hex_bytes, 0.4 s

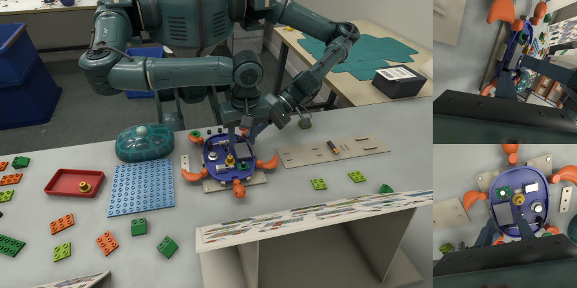R 62 443 455, 1 100 0, -98 1 -18, 46. L 92 468 507, -73 58 -35, -53 -81 -25, 0. Base. Camera 1316, -1 71 71, 100 2 0

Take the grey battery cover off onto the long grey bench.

7EE7E98A17FB7E5810958800800800800800800FFF800800800
